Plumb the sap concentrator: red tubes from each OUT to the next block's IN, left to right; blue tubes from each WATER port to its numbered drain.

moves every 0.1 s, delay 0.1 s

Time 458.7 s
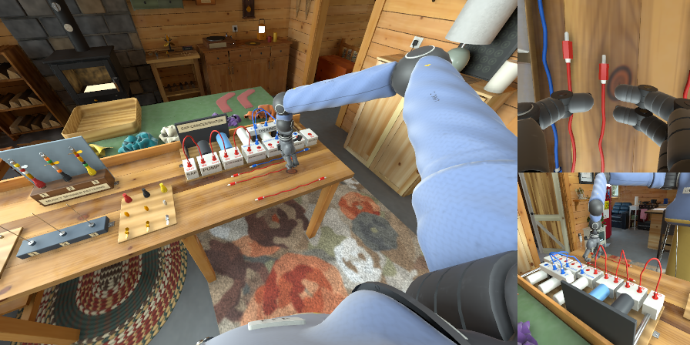C545 R543680443517598508532502405024t500476659i515522660m485523660e606547384 E484546

R507513504499500499500
R510519505499501499500
R510523505
R509523504
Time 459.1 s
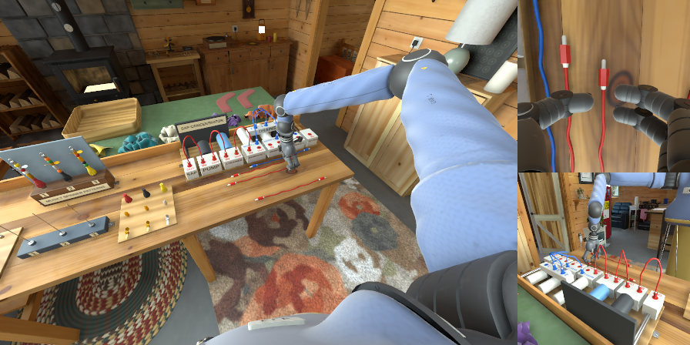C545 R545684445518598507531501405024t500476659i515522660m485523660e606550384 E484546

R505518503t500504500i500496500m500496501
R502513502t500505500i500495500m500490501
R502509501i500495500m500494500
R501506501500500500500t500504500i500495500m500496501
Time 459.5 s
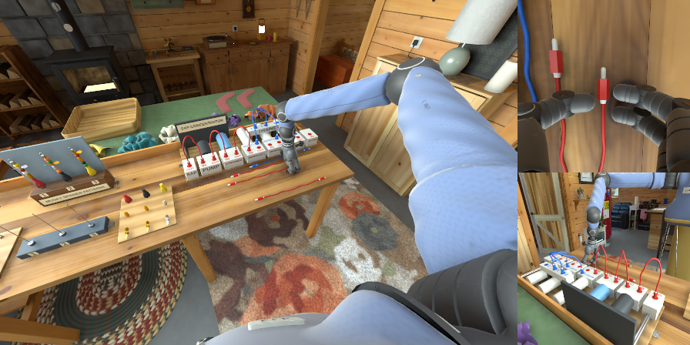C545 R547691445518598507531501405018t500479659i515520660m485519659e605554384 E484546

R501506502t500503500i500495500m500497502
Rt500503500
Rt500501500i500499500m500501502
Rt500503498i500497498m500499500
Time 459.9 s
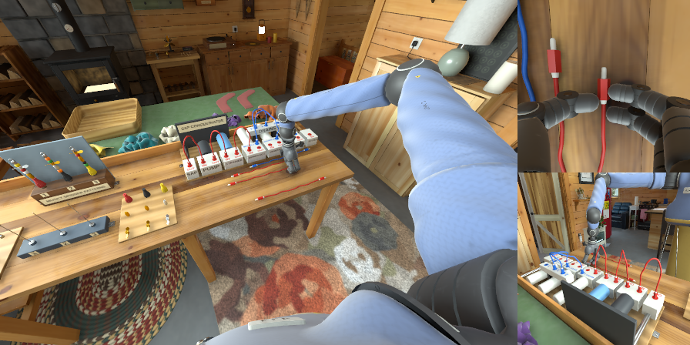C545 R548691446518598507531501405009t500483659i515514660m485514658e606555385 E484546

hold
Ri500497499
hold
hold
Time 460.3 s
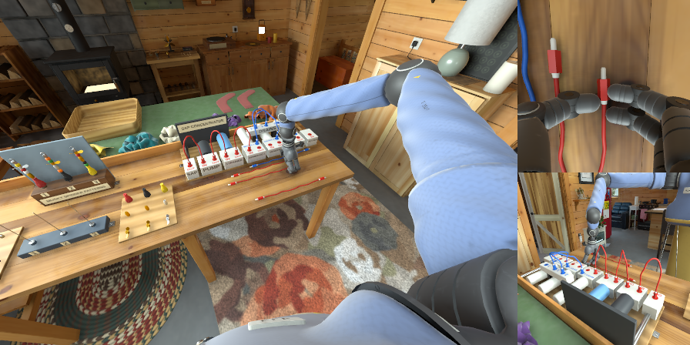C545 R548692446518598506531501405007t500484658i515514660m485514658e606555385 E484546

R501503502
R501500502
R501494501m500499501
R500487500i500497499
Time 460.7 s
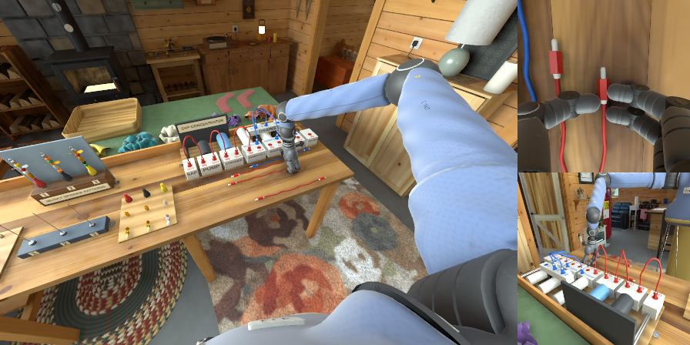C545 R548691446518598507531501405007t500484658i515513660m485514659e606554385 E484546

R499479500501500503500t500503499m500498500e516479493
R499474499502500507500i500496499e527478488
R499472498503499513500t500504498i500496498m500497499e545482479
R497473497505499519500i500495498m500497499e559487470
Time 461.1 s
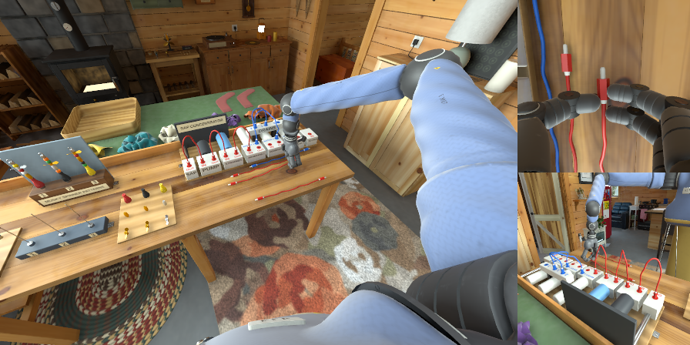C545 R547681444511599509531505405006t500484658i515513660m485513659e611549381 E484546

R497475497506499523500t500505498m500496499e564491464
R496479497506498526500t500506497i500494497m500496498e568499457
R495481498507498527500m500496498
R496482498508498529500t500507497i500493497m500495498
